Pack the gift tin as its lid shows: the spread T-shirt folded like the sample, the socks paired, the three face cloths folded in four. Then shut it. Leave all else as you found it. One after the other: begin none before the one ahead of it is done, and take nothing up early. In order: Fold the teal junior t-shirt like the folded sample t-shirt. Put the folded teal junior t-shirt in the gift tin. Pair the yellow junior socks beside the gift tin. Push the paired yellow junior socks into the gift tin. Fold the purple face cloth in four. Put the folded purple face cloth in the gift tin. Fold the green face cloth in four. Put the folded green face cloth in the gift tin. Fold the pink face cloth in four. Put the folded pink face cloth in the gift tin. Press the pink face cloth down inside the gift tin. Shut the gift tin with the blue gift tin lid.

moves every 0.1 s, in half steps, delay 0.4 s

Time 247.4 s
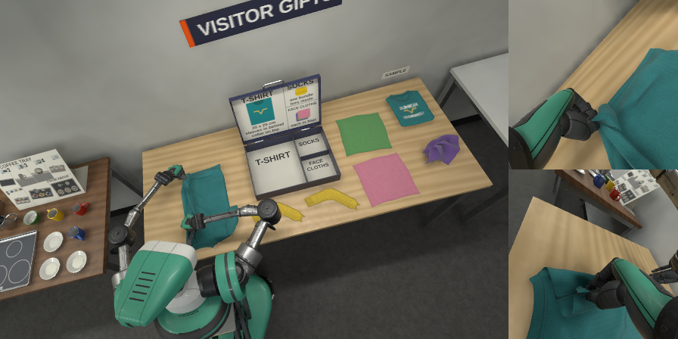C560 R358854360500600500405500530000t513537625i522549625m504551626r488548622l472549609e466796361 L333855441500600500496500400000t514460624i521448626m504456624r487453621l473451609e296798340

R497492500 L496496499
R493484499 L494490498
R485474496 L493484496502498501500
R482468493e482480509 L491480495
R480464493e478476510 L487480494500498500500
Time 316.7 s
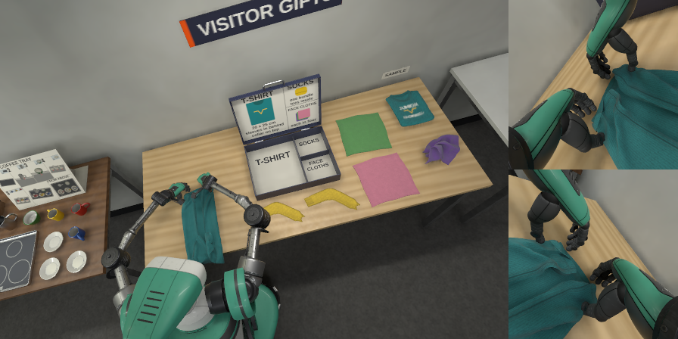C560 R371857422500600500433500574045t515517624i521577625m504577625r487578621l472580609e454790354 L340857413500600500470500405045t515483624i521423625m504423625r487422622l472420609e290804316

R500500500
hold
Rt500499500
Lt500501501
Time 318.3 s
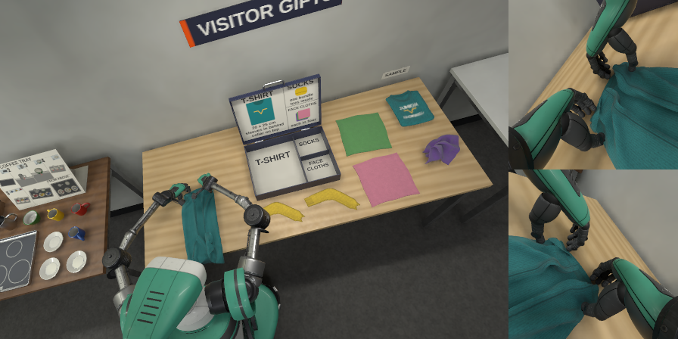C560 R371858422500600500433500574045t515517625i521577625m504577625r487578621l472580609e454791354 L340858413500600500470500405045t515484625i521423625m504423625r487422622l472420609e291805316

Rt500503500i500496500m500496500r500495500l500495500 L498504496t501495500i500506500m500505500r500505500l500504500
R501502498t500503500i500496500m500496500r500495500l500495500 L498504496t501494500i500507500m500505500r500505500l500505500
R503502497t500504500i500496500m500496500r500495500l500495500 L498504496t501494500i500507500m500505500r500505500l500505500
R503502497i500496500m500496500r500495500l500495500 L498504496t500493499i500507499m500505500r500505500l500505500
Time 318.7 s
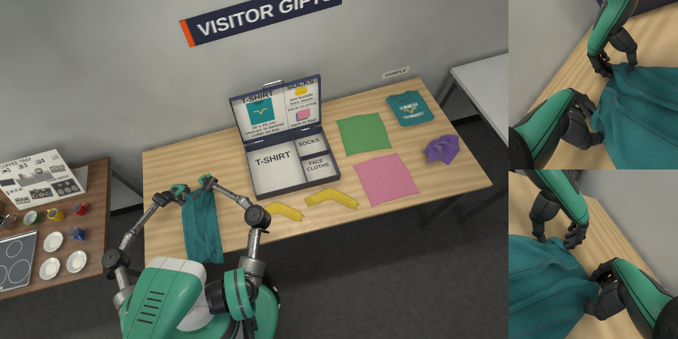C560 R371858421500600500433500574035t515522624i521571625m504571625r487571621l472572609e455791354 L340858412500600500470500405034t514479625i521430626m504430625r487429622l472426609e290805316

R503502497t500504500i500496500m500496500r500495500l500495500 L498504496t500493499i500508499m500505500r500505500l500506500
R503502497t500504500i500496500m500496500r500495500l500495500 L498504496t500494500i500507500m500505500r500505500l500506500
R504502498t500504500i500496500m500495500r500495500l500495500 L498504496t500495500m500505500r500505500l500506500
R504502498t500504500i500496500m500495500r500495500l501495500 L498504496t500495500i500507500m500505500r500505500l500506500
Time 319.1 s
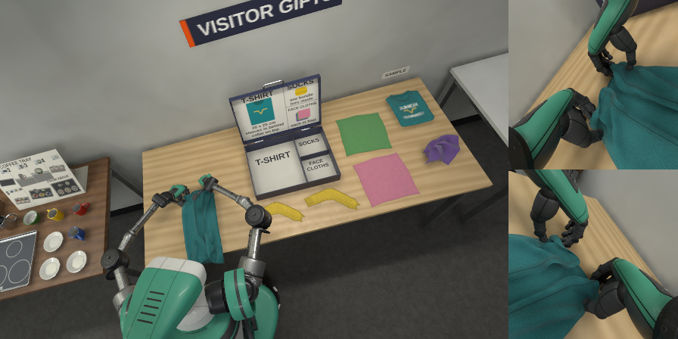C560 R372858420500600500433500574026t515525624i521566625m504566625r487564621l472566609e456791353 L340858411500600500470500405022t515474625i521438626m504436625r487436622l472432610e289805315

R504502498t500505500i500495500m500495500r500495500l501495500 L498504496t500493500i500508499m500505500r500505500l500506500
R503502497t500505500i500495500m500495500r500495500l500495500 L497504495t500493500i500509498m500506500r500505500l501506500
R503502497t500505500i500495500m500495500r500495500l500495500 Lt501492500m500506500r500505500l501506500
R503502497t500505500i500494500m500495500r500495500l500495500 L495504496t501496499i500504499m500507499r500505500l500506500
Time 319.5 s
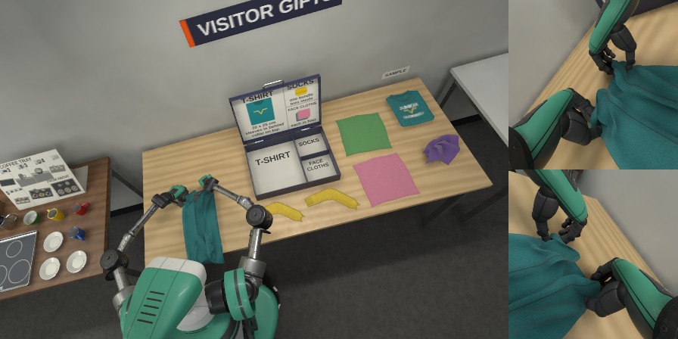C560 R372858420500600500433500574018t515528624i521562625m504560625r487558622l472560609e457791353 L339858410500600500470500405011t515469625i521444626m504442626r487442622l472439610e288805314

R504502498t500506500i500494500m500495500r500495500l500495500 Lt501492498i499505498m500503498r500506500l500505499
Rt500506500i500493499m500495500r500496500 L497506497t501480494i498511496m501506497
Rt500507499i500492498m501494499 Lt503469488i498517493m501509495
Ri500492498m501495499 Lt504463483i498522490m501512494
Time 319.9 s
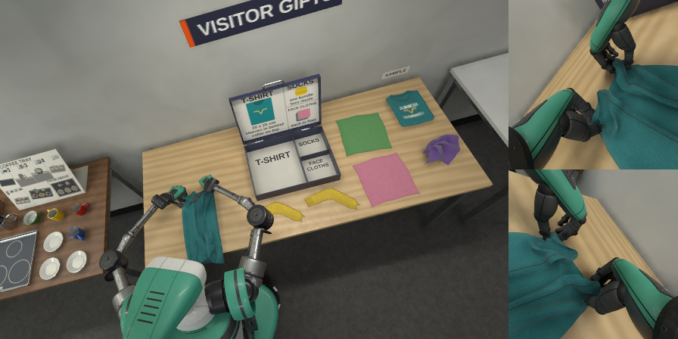C560 R373858419500600500433500574008t515533625i521557626m504554625r487552622l472553609e458790353 L339858409500600500470500405004t515466626i522448626m504447627r487448622l473447610e288805314

R502504501500500500500t501515495i499491497m501495498
Rt502527490i498485494m501492496
Rt504536483i497480491m501490494 L498504499
hold
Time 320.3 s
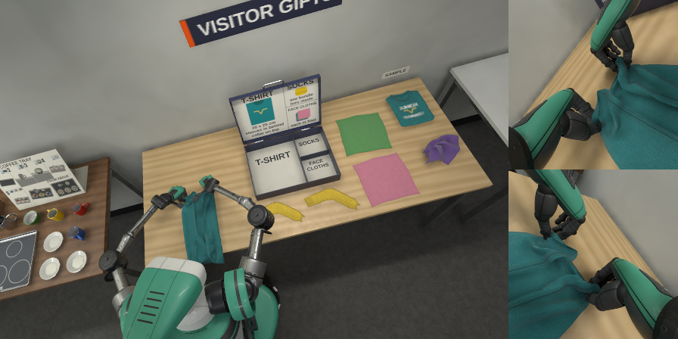C560 R373858419500600500432500574002t515535625i522553626m504551626r487547622l472549609e458790353 L339858409500600500470500405002t514464625i518448626m504447627r487453622l473451609e287805314

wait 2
R503496497500500500500 L498498499
R504488493502500501500t503534484 L500488497502500501500
R503478490503502503500 L498478496503498500500
R504470485503502503500e515478494 L498468493504498498500
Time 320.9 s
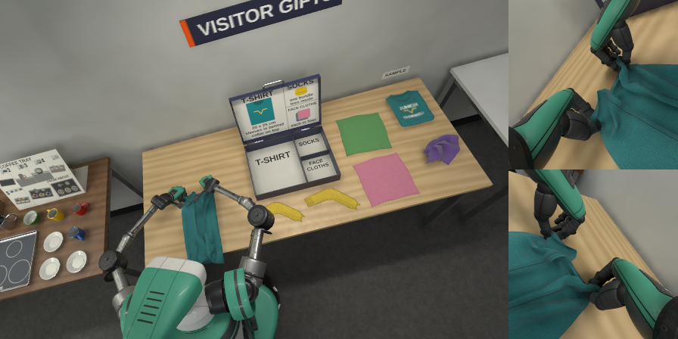C560 R373858419500600500432500574000t516537625i523552626m505551626r487547622l472549609e458790353 L339858409500600500470500405001t515464625i520448626m504447627r487453622l473451609e287805314

R505464481503502503500 L499462489504498498500
R505460478503502503500 L500458487506498499500
R506458477505502504500 L503458484506498499500
R506458477505502504500 L501460480507498498500e482480485
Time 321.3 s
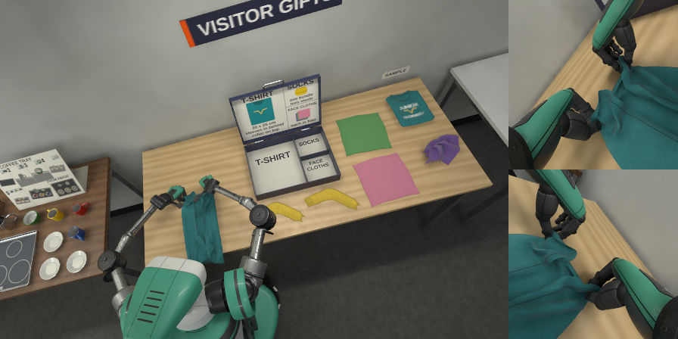C560 R374854417499600502433498574000t516537625i523552626m506552627r487547622l472549609e461788352 L339854408501600502471502404001t515464625i521448626m504447627r487453622l473451609e286804312

R505460475505502504500 L503462474505498497500
R505462475505500504500 L503460471504498498500
R506462474503500505500 L503462471504498498500
R506462474503502505500 L505462473506500499500
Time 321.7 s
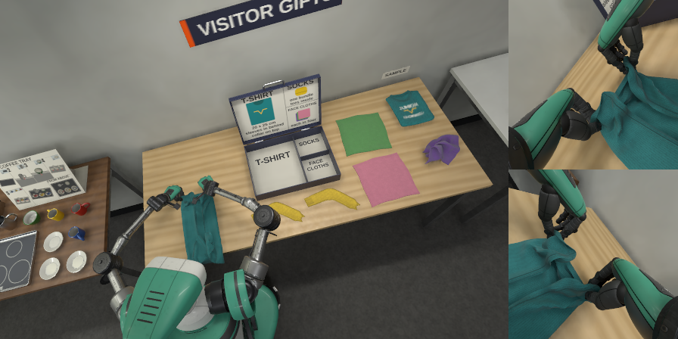C560 R375845413496600505434493575000t516537625i523552626m506552627r487547622l472549609e467783350 L339846405502600506472507404001t515464625i521448626m504447627r487453622l473451609e282801310

R506462474505502504500 L505464473507500498500
R506464471505502504500e524480484 L504464470507498498500
R506464468505500504500 L504464470506498499500
R507464470505500504500 L504466470504500498500
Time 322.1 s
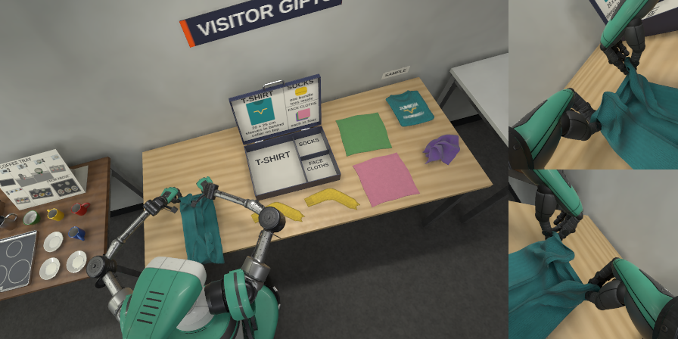C560 R376837407492599509435489576000t516537625i523552626m506552627r487547622l472549609e472781347 L340837399503599511474511404001t515463625i521448626m504447627r487453622l473451609e278798305

R507468470505502504500 L506466468504500498500
R506468468505502504500 L506468468507498498500
R507470467505502504500 L507470467507498498500
R508472465505500504500 L507474464506500499500
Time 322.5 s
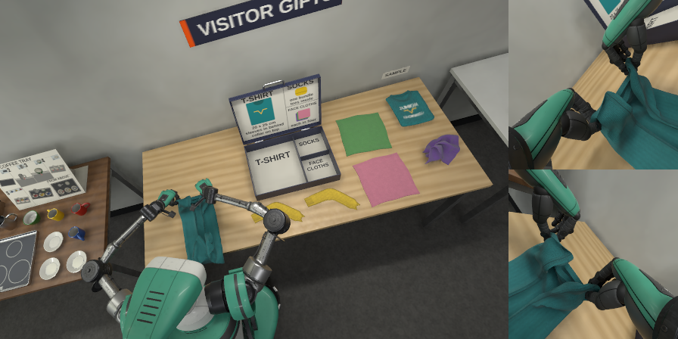C560 R377830401489599513436484575000t516537625i523552626m506552627r487547622l472549609e477777343 L341830393504599516475516405001t515463625i521448626m504447627r487453622l473451609e275796301

R509476464505500504500 L508476462506500499500e485488477
R509478461505502504500 L508476462504498498500
R507480464503502503500 L507480464504498498500
R506484471503500503500 L507484470504500498500
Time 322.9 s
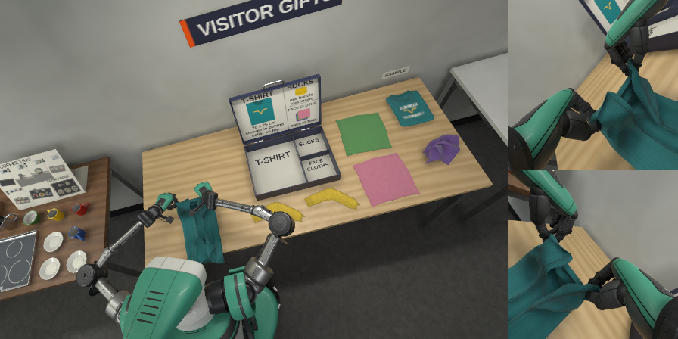C560 R379823395486598517438479576000t516538625i523552626m506552627r487547622l472549609e482776340 L343824387505598520476521405001t515463625i521448626m504447627r487453622l473451609e272795297

R505490478502500501500 L504490477503500500500
R506492484 L503494484
R502496491500500500500 L502496491500500500500
hold
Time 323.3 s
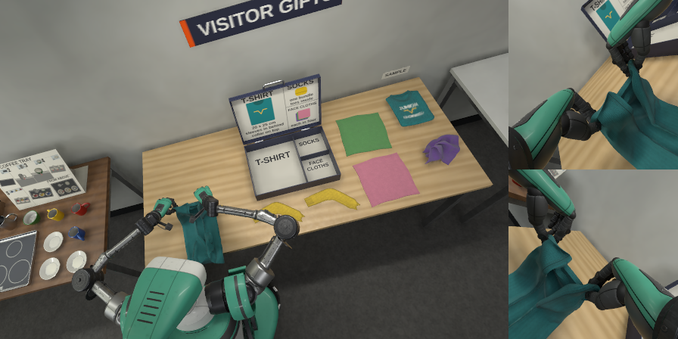C560 R380819387484597520439475575000t516538625i523552626m506552627r487547622l472549609e486776337 L344819379506597524477525406001t515463625i521448626m504447627r487453622l473451609e269793293

hold
hold
hold
hold
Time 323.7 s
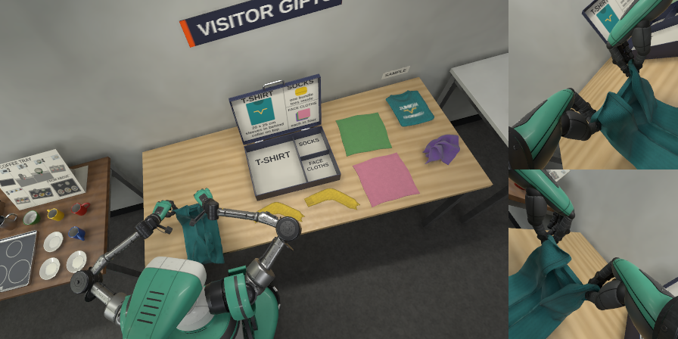C560 R381818385484597520440474575000t516538625i523552626m506552627r487547622l472549609e487776336 L345818377506597525477526406001t515463625i521448626m504447627r487453622l473451609e269793292

hold
L500500500
R502498501 L499500502 B499500500
R500498503 L499500504 B498500500
R499498504 L499498504 B497500500
R498498506 L498498506 B496500500
R498500509 L498498509 B495500500
R498500512 L497500510 B495500500
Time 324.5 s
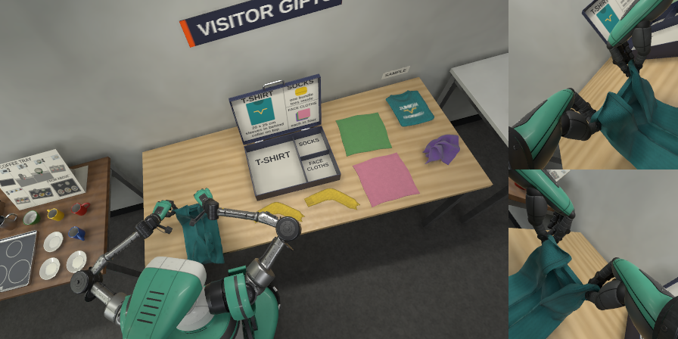C560 R381818386484597520440474575000t516538625i523552626m506552627r487547622l472549609e488776335 L345819378506597525477525406001t515463625i521448626m504447627r487453622l473451609e269793292

R497500513e493490502 L498500512 B494500500
R496498515e495494503 L496500515 B492500500
R497498516e493498505 L494498516 B491500500
R497498516 L496496515 B491500500
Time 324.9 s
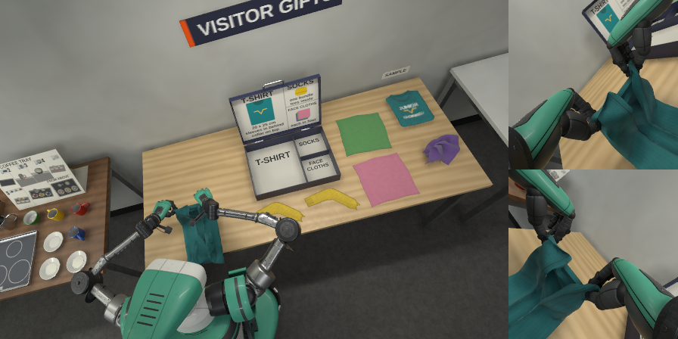C560 R381818386484597520439474575000t516538625i523552626m506552627r487547622l472549609e487776334 L345818377506597525477525406001t515463625i521448626m504447627r487453622l473451609e270793291

R497498519 L496498517 B490500500
R495500522 L495500522 B489500500
R495498522 L495500525 B488500500
R495498522 L495498525 B487500500
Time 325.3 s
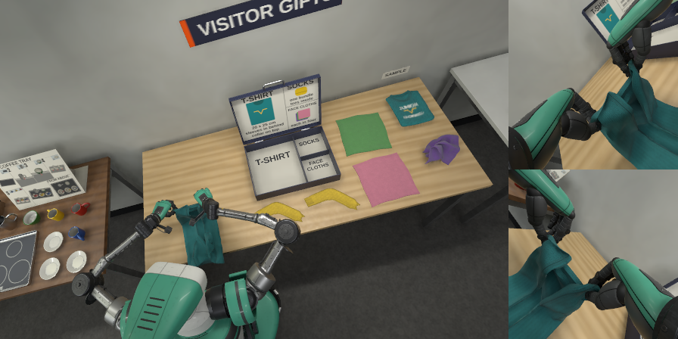C560 R381818386484597520440474575000t516538625i523552626m506552627r487547622l472549609e486775332 L345818377506597525477525406001t515463625i521448626m504447627r487453622l473451609e271793289

R495498525 L494498523 B486500500
R494498526 L494498523 B486500500
R495500527 L494498526 B486500500
R494500529 L493498530e508494512 B485500500
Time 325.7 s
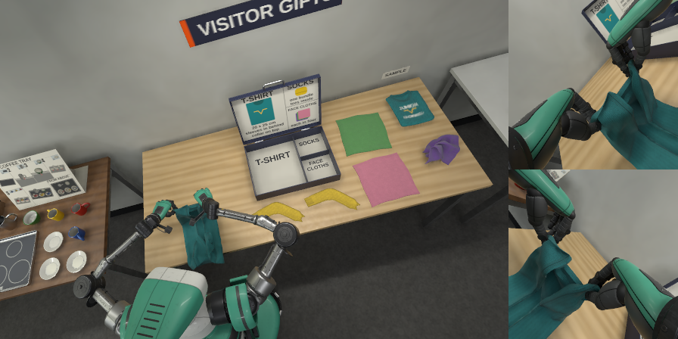C560 R381818386484597520439475575000t516538625i523552626m506552627r487547622l472549609e485775329 L345819378506597524477525406001t515463625i521448626m504447627r487453622l473451609e274794286

R493500530 L493498530 B484500500
R494498529 L493498530 B484500500
R494498529e484496510 L493498530 B484500500
R493498533e482494509 L492500532 B483500500
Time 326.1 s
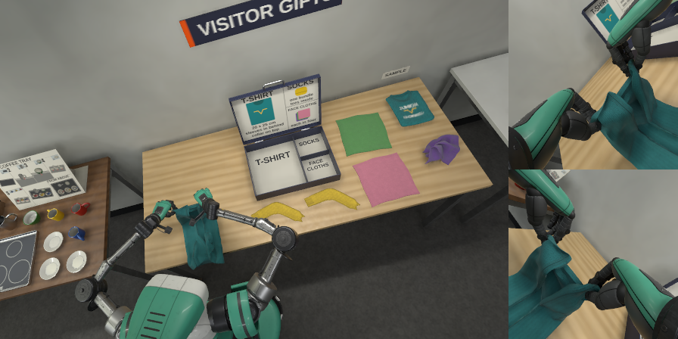C560 R381819386484597520439475575000t516538625i523552626m506552627r487547622l472549609e483776325 L345819378506597524477525406001t515463625i521448626m504447627r487453622l473451609e277793283

R493498533 L492500532 B483500500
R494498532 L493498530 B482500499
R493498533 L493496533503498500500 B482500499
R493500533 L493498533 B482500500
